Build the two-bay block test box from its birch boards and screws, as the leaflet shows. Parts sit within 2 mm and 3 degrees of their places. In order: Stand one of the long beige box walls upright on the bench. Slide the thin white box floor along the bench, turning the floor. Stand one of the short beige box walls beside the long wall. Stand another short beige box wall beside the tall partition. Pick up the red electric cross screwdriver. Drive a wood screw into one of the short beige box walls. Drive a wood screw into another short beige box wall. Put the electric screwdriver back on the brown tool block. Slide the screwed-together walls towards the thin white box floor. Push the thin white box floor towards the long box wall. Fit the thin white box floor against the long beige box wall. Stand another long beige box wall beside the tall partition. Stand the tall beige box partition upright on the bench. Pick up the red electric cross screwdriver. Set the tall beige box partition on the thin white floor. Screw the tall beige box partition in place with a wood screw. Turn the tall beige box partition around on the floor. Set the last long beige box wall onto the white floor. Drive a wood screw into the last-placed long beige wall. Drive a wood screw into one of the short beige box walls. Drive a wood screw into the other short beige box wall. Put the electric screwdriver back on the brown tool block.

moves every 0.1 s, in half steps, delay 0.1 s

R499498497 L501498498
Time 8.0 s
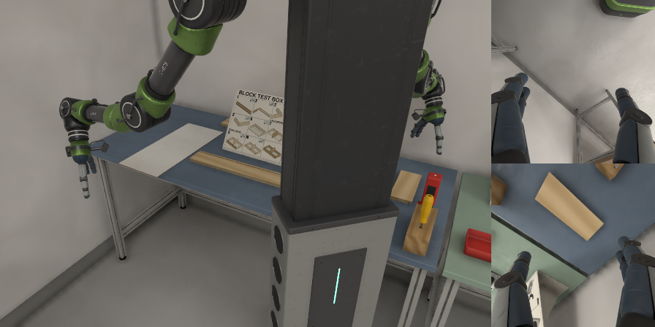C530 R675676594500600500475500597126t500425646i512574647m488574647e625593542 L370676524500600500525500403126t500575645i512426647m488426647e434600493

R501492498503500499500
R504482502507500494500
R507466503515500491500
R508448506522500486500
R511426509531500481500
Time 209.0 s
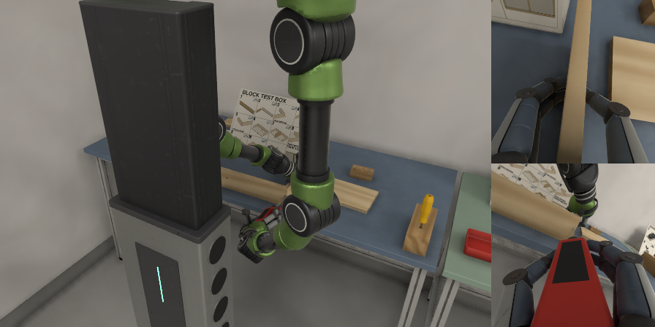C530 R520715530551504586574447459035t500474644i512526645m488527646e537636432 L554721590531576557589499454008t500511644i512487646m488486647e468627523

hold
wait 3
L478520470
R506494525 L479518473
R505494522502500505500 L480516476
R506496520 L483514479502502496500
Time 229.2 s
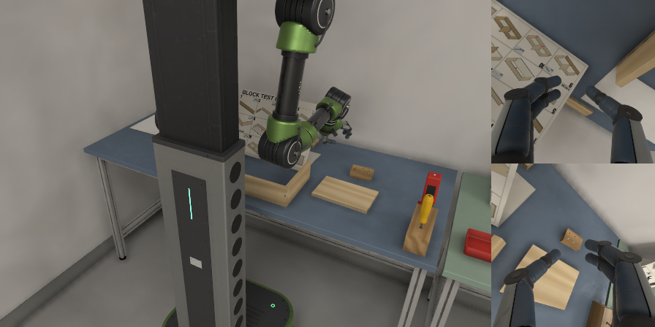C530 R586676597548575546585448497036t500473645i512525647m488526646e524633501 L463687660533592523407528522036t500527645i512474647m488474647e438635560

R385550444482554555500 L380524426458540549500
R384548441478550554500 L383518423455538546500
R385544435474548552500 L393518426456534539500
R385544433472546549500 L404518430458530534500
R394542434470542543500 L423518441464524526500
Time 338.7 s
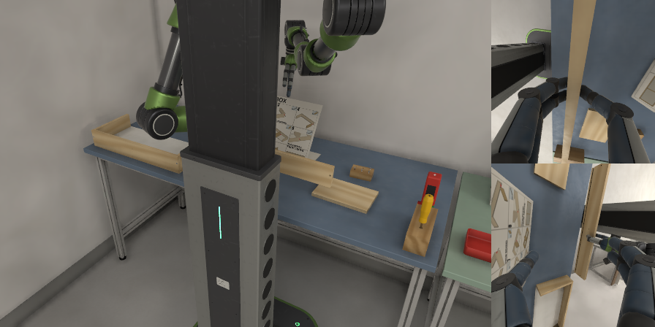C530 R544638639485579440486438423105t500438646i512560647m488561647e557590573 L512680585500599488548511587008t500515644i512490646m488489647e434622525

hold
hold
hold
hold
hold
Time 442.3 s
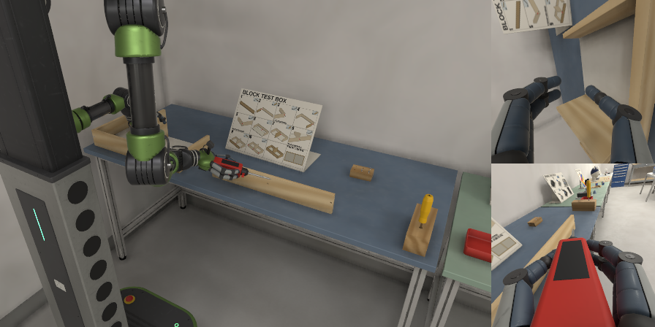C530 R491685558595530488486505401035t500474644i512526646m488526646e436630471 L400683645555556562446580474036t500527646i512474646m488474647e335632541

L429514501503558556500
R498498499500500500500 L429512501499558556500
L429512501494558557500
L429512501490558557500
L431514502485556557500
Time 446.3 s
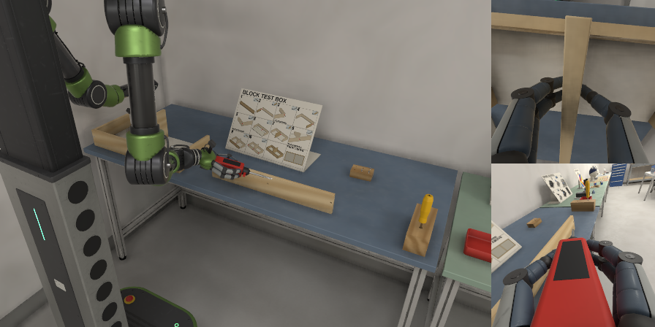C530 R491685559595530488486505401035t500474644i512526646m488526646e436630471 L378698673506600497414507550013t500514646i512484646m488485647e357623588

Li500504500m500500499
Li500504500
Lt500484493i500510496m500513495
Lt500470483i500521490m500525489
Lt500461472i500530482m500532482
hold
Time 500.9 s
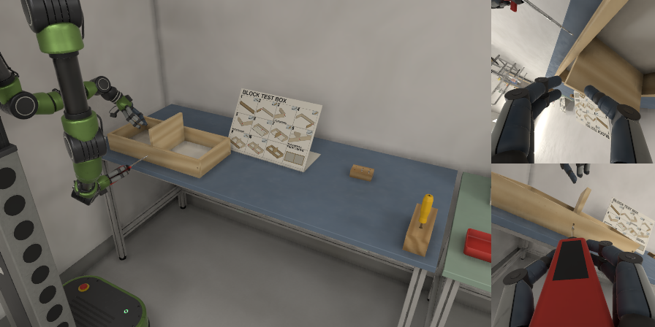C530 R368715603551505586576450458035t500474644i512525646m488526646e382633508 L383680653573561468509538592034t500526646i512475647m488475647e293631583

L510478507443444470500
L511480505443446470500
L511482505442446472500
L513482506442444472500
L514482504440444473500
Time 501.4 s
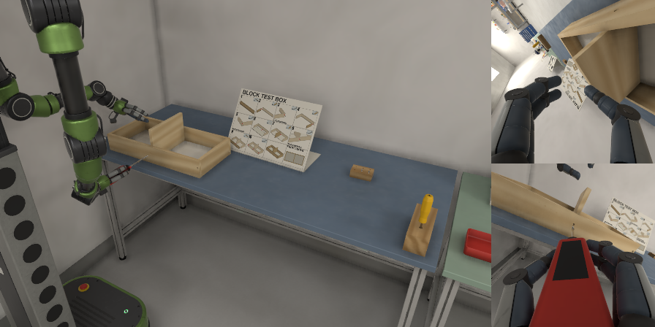C530 R368715603551505586576450458035t500474644i512525646m488526646e382633508 L386676655594531484487574566034t500526646i512475647m488475647e291631580

L514484502440444473500
L514486504441446476500
L514486504441446476500
L514486502441446476500
L514486502440444477500
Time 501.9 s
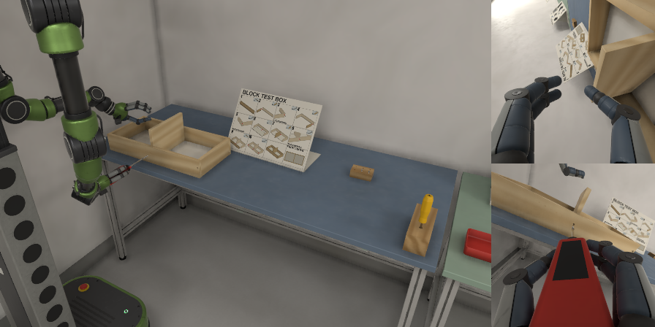C530 R368715603551505586576450458035t500474644i512525646m488526646e382633508 L389672657598511515486597520034t500526646i512475647m488475647e289632575

L516486503440446477500
L514488502441446480500
L516490503441448480500
L516490503443448481500
L515490505442448483500
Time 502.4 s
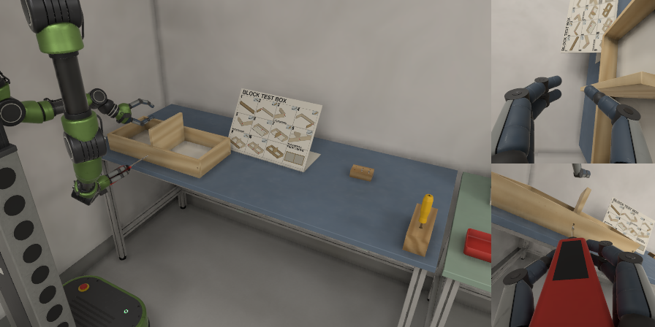C530 R368715603551505586576450458035t500474644i512525646m488526646e382633508 L393670659587511549502596473034t500526646i512475647m488475647e288632572

L515490505442450483500
L515490505439450484500
L515492505439450484500
L517492506439448485500
L517492506439448485500
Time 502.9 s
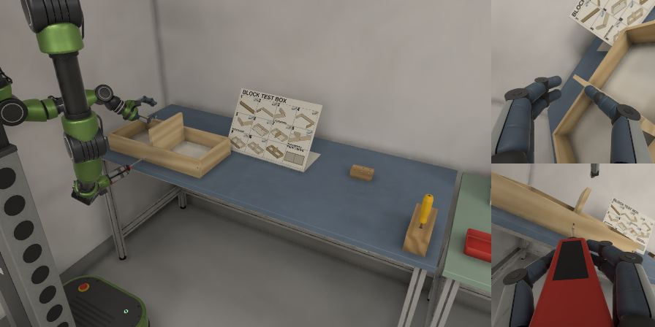C530 R368715603551505586576450458035t500474644i512525646m488526646e382633508 L396669661566529570530574440034t500526646i512475647m488475647e291632574

L517494506436446486500
L516496507436446486500
L518500508435446488500
L517504510434448490500
L517508510434448490500
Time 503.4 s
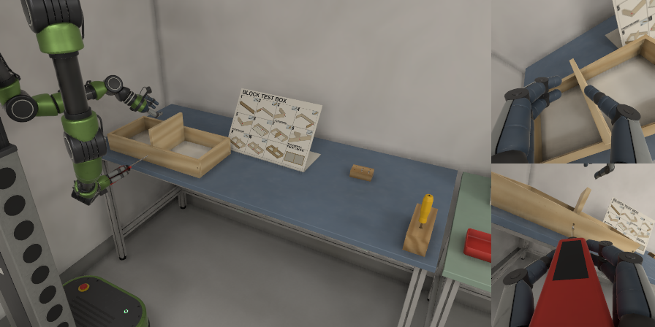C530 R368715603551505586576450458035t500474644i512525646m488526646e382633508 L400669663541558570562538432034t500526646i512475647m488475647e299630580

L516516509434448490500
L516526509440452493500
L514534508446458493500
L510538507459466495500
L505536504470476498500
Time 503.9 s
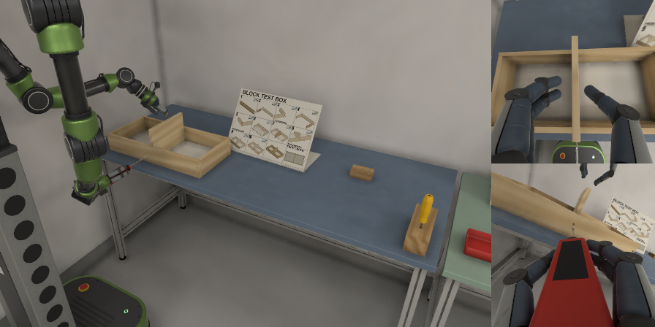C530 R368715603551505586576450458035t500474644i512525646m488526646e382633508 L403676665524583550585507448034t500526646i512475647m488475647e309626589

L502524501483486499500
hold
hold
hold
L505508509
R500498500 L512518521
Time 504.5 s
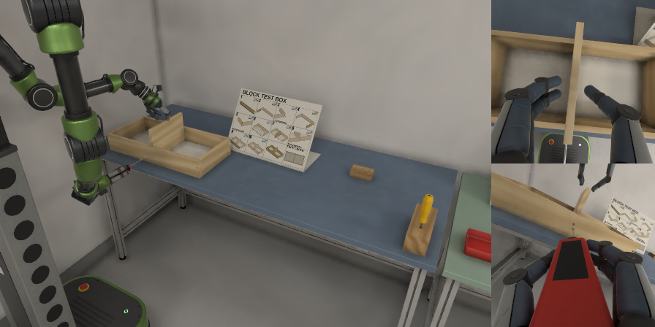C530 R368715603551505586576450458035t500474644i512525646m488526646e382633508 L403679665521587545588503453034t500526646i512475647m488475647e311625591

R501496503 L520532533
R503496503 L522542538500502500500
R503496503 L520552538
R503496503 L518560532
R503496503 L512564521
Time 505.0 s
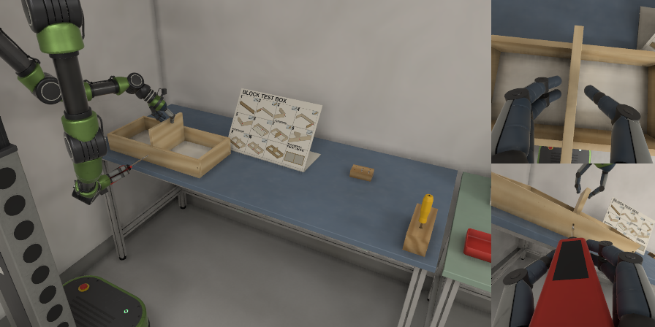C530 R368715603551505586576450458035t500474644i512525646m488526646e382633507 L408688673522587545588503452034t500526646i512475647m488475647e319619600

R503496503500502500500 L507564510
L499556502
R499496502 L498548499
L496536498
L498526499
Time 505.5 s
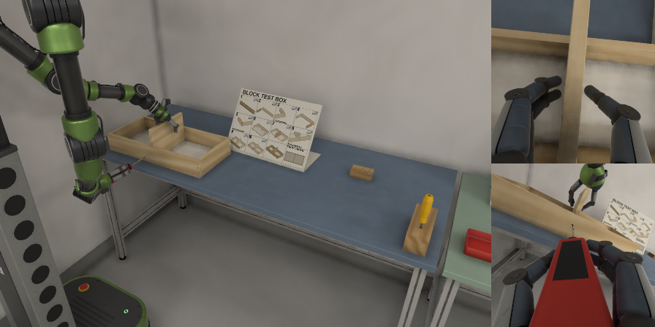C530 R369714604552505586575450457035t500474644i512525646m488526646e381633507 L409701675522587545588503452034t500526646i512475647m488475647e325613606

L498516499
L499510497
hold
hold
hold
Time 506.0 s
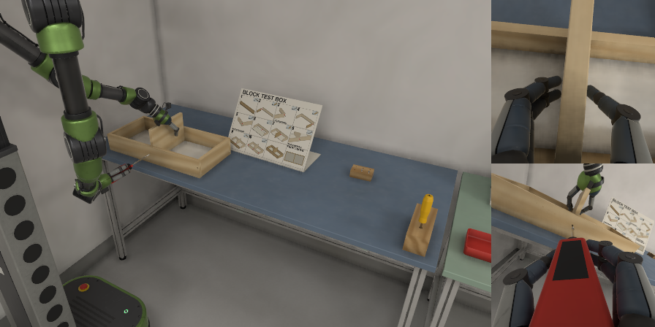C530 R369714604552504586575450457035t500474644i512525646m488526646e381633508 L409704675522587545588503452034t500526646i512475647m488475647e327611608

Lt500495500i500504500m500505500
Lt500494500i500505500
L497502497503500499500t500494500i500505500m500506500
Lt500494500i500505500m500506500
Lt500494500i500505500m500506500
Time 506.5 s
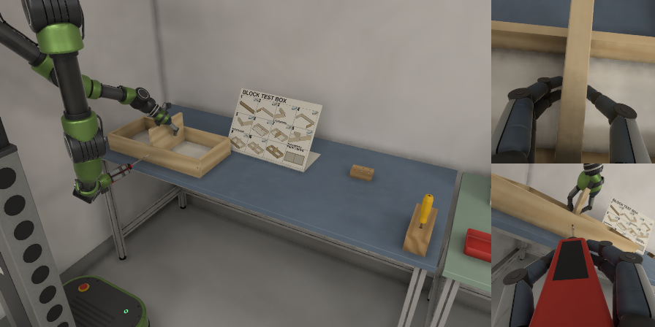C530 R369714604552505586575450457035t500474644i512525646m488526646e381633508 L409704675522587545588503452023t500520646i512479647m488480647e327611608

Lt500494500i500505500m500506500
Lt500494500i500505500m500506500
Lt500494500i500505500m500501500
Lt500498499i500501500m500503499
Lt500483492i500512495m500515494
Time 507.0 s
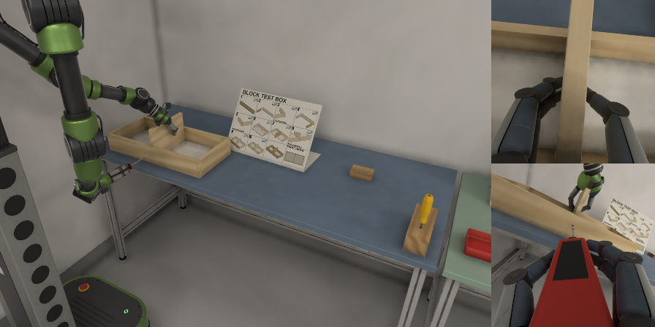C530 R369714604552505586575450457035t500474644i512525646m488526646e381633508 L409704675522587545588503452012t500513646i512485647m488485647e327611608

Lt500470481i500524488m500527487
Lt500461471i500532482m500534481
Lm500534481
Lm500534480
Lt500463473
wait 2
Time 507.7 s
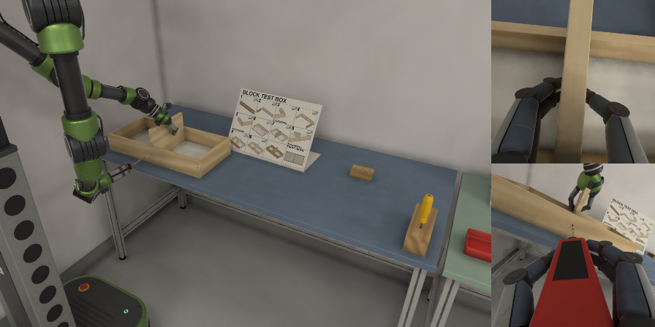C530 R369714604552505586575450457035t500474644i512525646m488526646e381633507 L409704675522587544588503452008t500511645i512486646m488486647e327611608

R500500500
hold
R501500503 L497502497
hold
R500500504
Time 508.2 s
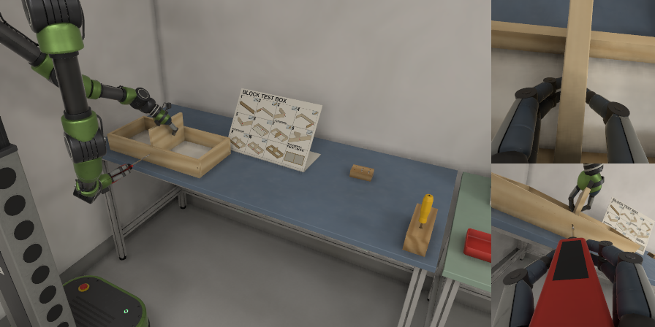C530 R369714605552505586575450457035t500474644i512525646m488526646e381633508 L409704675522587544588503452008t500511645i512486646m488486647e327611608

R502500505 L500502496
R504500506
R504498506
R503498508
R505498509
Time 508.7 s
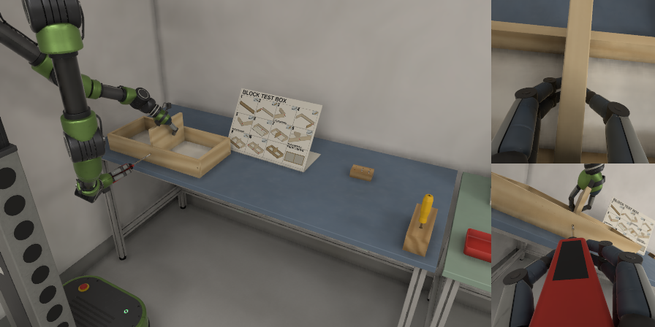C530 R370715606552504586575450457035t500474644i512525646m488526646e380633509 L409704675522587544588503452008t500511645i512486646m488486647e327610608

R507498510
R505498509
R505498509
R505500509
R506500507
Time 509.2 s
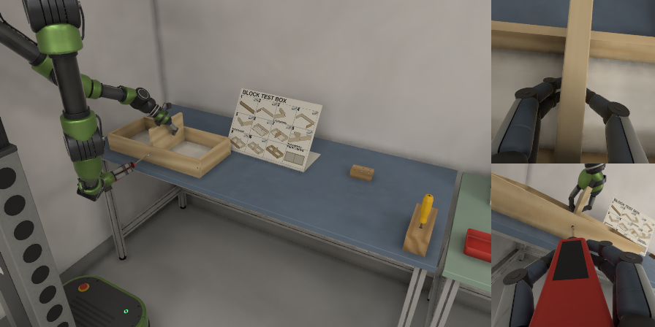C530 R371715608552505586575450457035t500474644i512525646m488526646e380633510 L409704675522587544588503452008t500511645i512486646m488486647e327610608

R504498506
R504498506
R504498506
hold
R501498503
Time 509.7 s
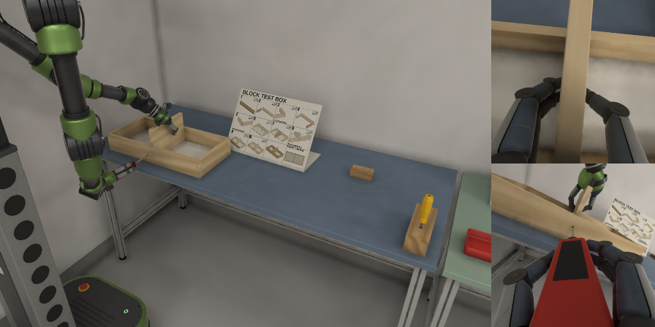C530 R372715610551504586575450457035t500474644i512525646m488526646e379633510 L409704675522587544588503452008t500511645i512486646m488486647e328610608

hold
R501498503
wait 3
R500498500t500539480i500466485m500467486
hold
R501498498
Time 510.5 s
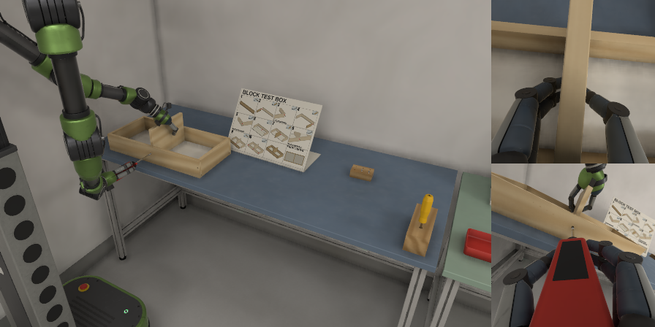C530 R372715610552504586575450457035t500474644i512525646m488526646e379633510 L409704675522587544588503452008t500511645i512486646m488486647e328610608

hold
R503500497 Lt500464474i500532482
hold
hold
hold
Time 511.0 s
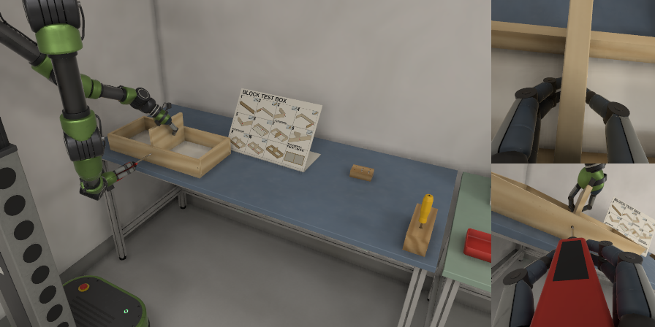C530 R373715610551504586576450457035t500474644i512525646m488526646e379633510 L409704675522587544588503452008t500511645i512486646m488486647e328610608

R502498501
hold
R503498503
hold
R502498505
R501498507
hold
R501498507
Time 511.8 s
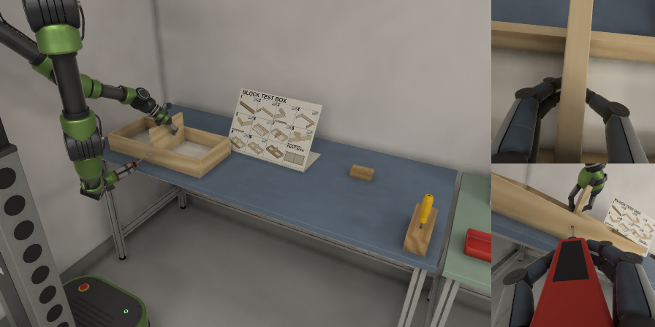C530 R373715610551504586575450457035t500474644i512525646m488526646e379633510 L410704675522587544588503452008t500511645i512486646m488486647e328610608

R499498508
hold
hold
hold
hold
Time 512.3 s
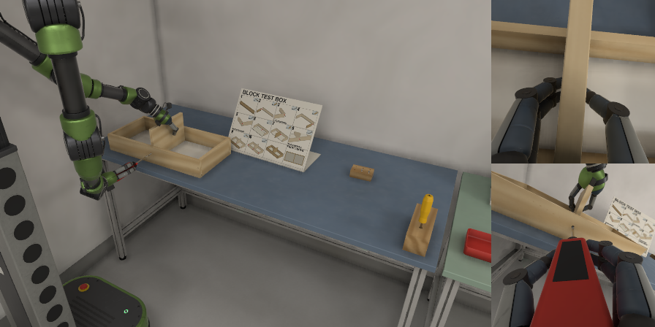C530 R373715610551505586575450457035t500474644i512525646m488526646e379633511 L410704675522587544588503452008t500511645i512486646m488486647e328610608

hold
hold
R499496506500500500500
hold
hold
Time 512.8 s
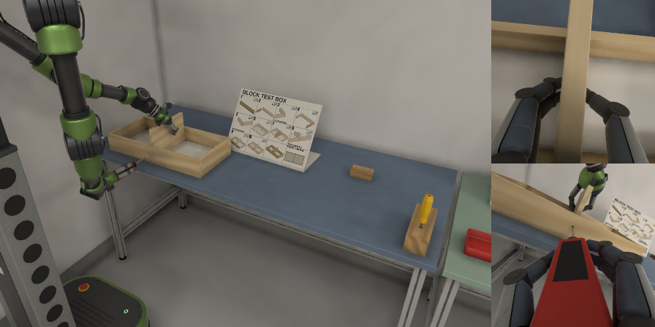C530 R373715610551504586575450458035t500474644i512525646m488526646e379633511 L410704675522587544588503452008t500511645i512486646m488486647e328610608

hold
hold
hold
hold
hold
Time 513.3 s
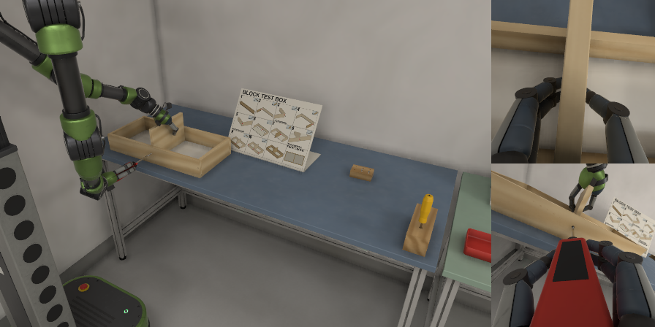C530 R373715610551504586575450458035t500474644i512525646m488526646e379633511 L410704675522587544588503452008t500511645i512486646m488486647e328610608

hold
hold
hold
hold
hold
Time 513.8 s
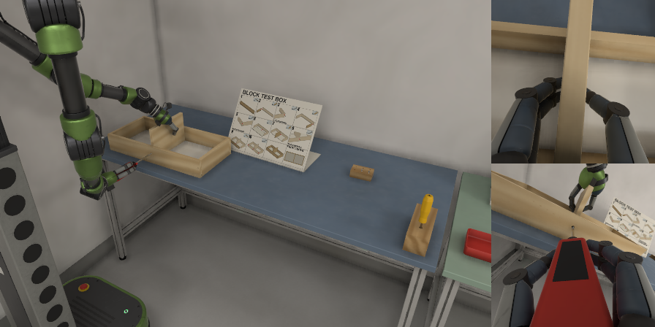C530 R373715610551504586575450458035t500474644i512525646m488526646e379633511 L410704675522587544588503452008t500511645i512486646m488486647e328610608

hold
hold
hold
hold
hold
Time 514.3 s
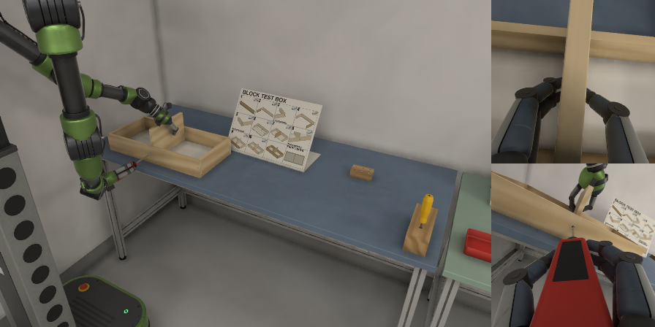C530 R373715610551504586575450458035t500474644i512525646m488526646e379633511 L410704675522587544588503452008t500511645i512486646m488486647e328610608

hold
R499496506 L495502491501500498500
R501494507
L493502490502500496500t500464475i500532481m500535479
R500494509 L492502490500500496500
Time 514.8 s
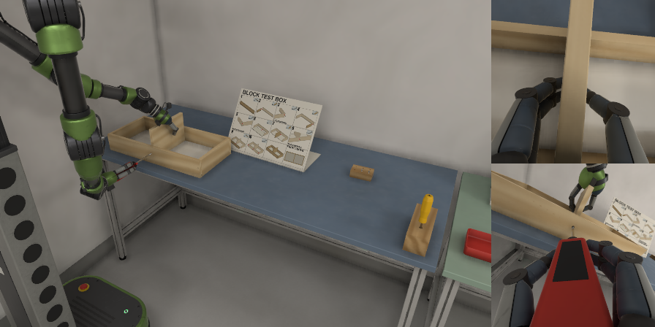C530 R373715610551504586575449458035t500474644i512525646m488526646e379633511 L410704675522587544588502452008t500511645i512486646m488486647e327610608

hold
L490502489500500496500
R502494510
L491502487
R501494512
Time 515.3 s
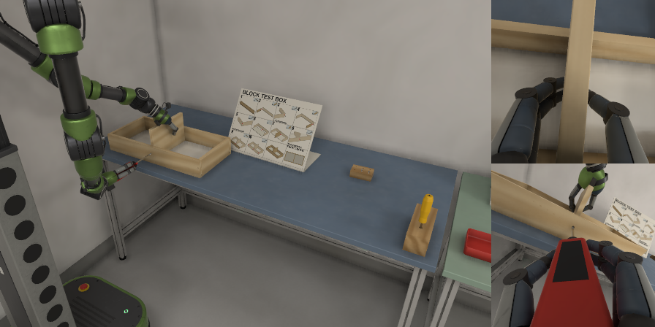C530 R373715610551504586575449458035t500474644i512525646m488526646e379633511 L409704675523587544588501452008t500511645i512486646m488486647e326611608

hold
R501494512
hold
R501492512
hold
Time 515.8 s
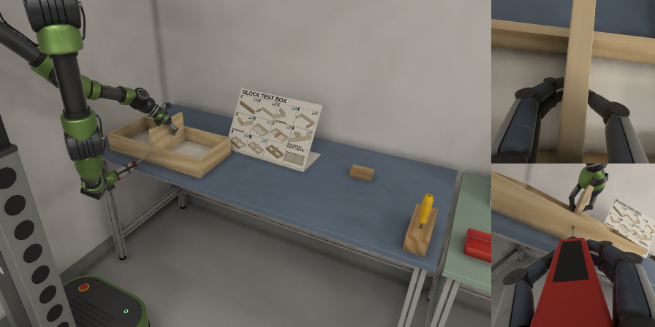C530 R373715611551505586575449458035t500474644i512525646m488526646e379633511 L409704675523587544588501452008t500511645i512486646m488486647e326611608

R501492512
R501494512
R501494512
hold
R501492512
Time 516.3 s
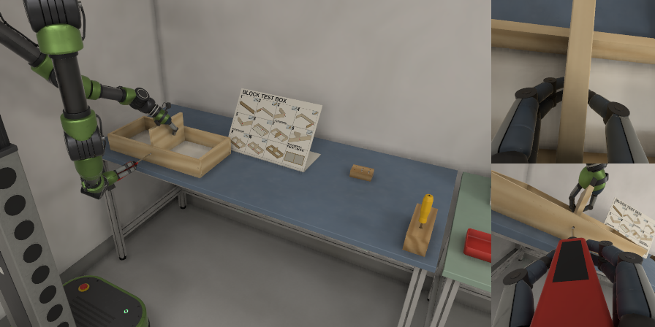C530 R373715611551505586575449458035t500474644i512525646m488526646e379633511 L409704675523587544588501452008t500511645i512486646m488486647e326611608

hold
hold
R501494512
hold
hold
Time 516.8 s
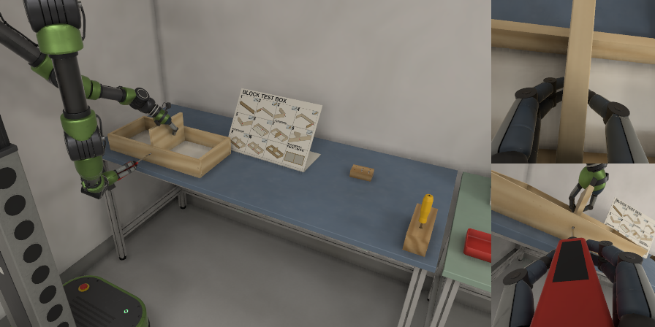C530 R373715611551505586575449458035t500474644i512525646m488526646e379633511 L409704675523587544588501452008t500511645i512486646m488486647e326611608

hold
L491504487
R501492512
R501492513 L489506486
R502492514 L490508484
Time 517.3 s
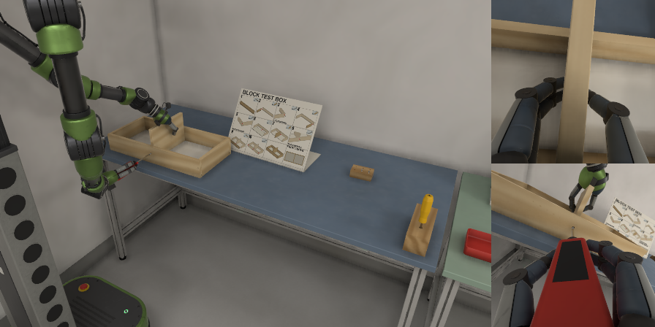C530 R373715611551505586575449458035t500474644i512525646m488526646e379633511 L409704675523587544588501452008t500511645i512486646m488486647e326611608

R503492517 L488510483
Rt500540478i500467487 L486514483t500463472i500531483m500533481
R503492519 L485516480
hold
L485518480
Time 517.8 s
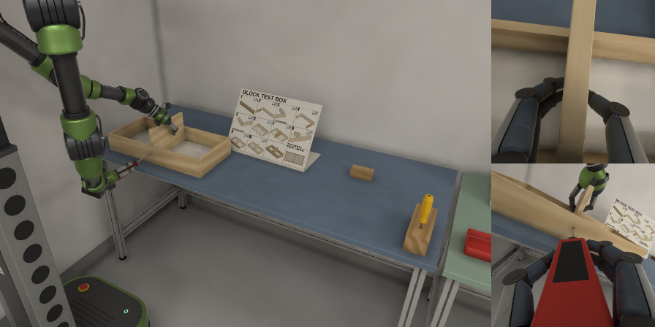C530 R373715612551505586575449458035t500474644i512525646m488526646e379633511 L409704675523587544588500453008t500511645i512486646m488486647e327611608

R503492517
R503492517 L483520479
R503492517
R503492519
hold
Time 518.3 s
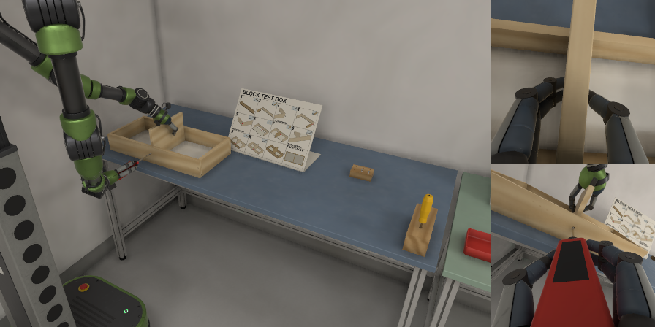C530 R374715612551505586575449458035t500474644i512525646m488526646e379633511 L409704675523587544588500453008t500511645i512486646m488486647e327611608

R503492519
hold
R505492518
hold
R504492520
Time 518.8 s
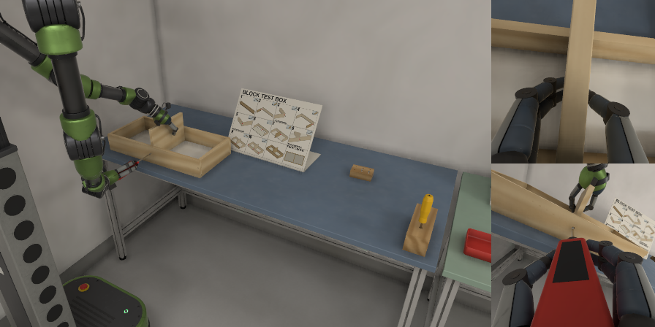C530 R374715612551505586575449458035t500474644i512525645m488526646e379633512 L409704675523587544588500453008t500511645i512486646m488486647e327611608

hold
hold
R504492520
hold
hold
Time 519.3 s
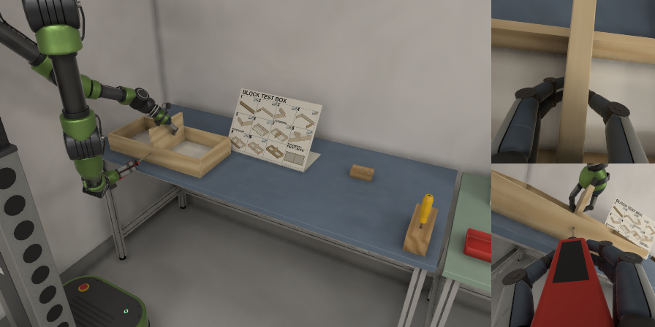C530 R374715613551505586575448458035t500474644i512525645m488526646e379633512 L409704675523587544588500453008t500511645i512486646m488486647e327611608

R504492520
hold
hold
R504492520
hold
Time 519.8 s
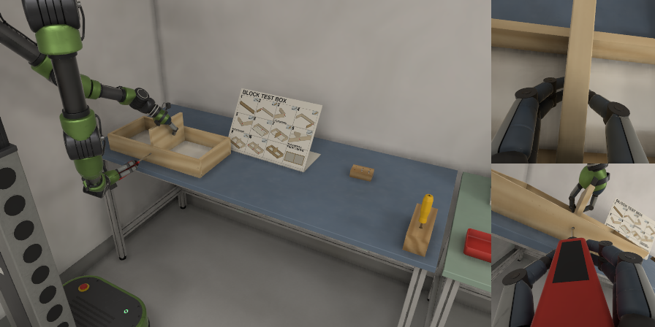C530 R374715613551505586575448459035t500474644i512525645m488526646e378633512 L409704675523587544588500453008t500511645i512486646m488486647e327610608

hold
R503492519
hold
hold
hold
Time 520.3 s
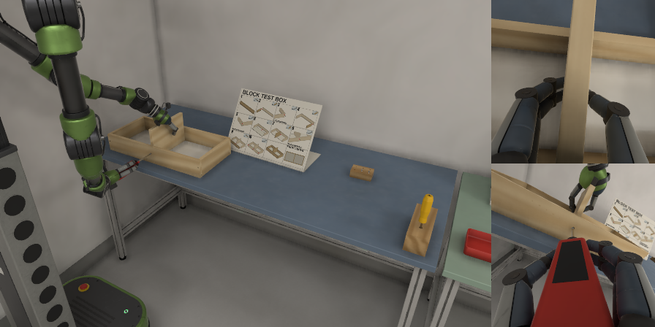C530 R374715613551504586575448459035t500474644i512525645m488526646e378633512 L409704675523587544588500453008t500511645i512486646m488486647e327610608

R503490519
R502490521
hold
R504490521
L481520478
hold
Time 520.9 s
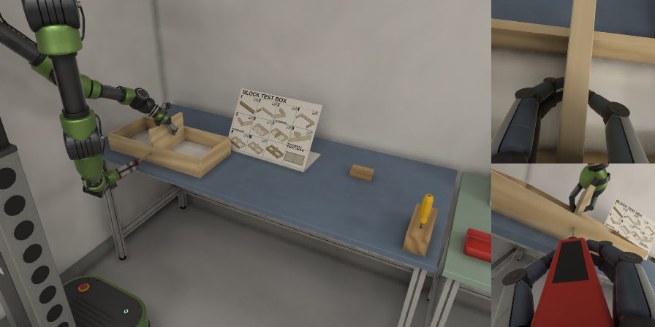C530 R374715613551504586574448459035t500474644i512525645m488526646e378633512 L409704675523587544588500453008t500511645i512486646m488486647e327610608

R503490523
R505490524
hold
hold
R505490524
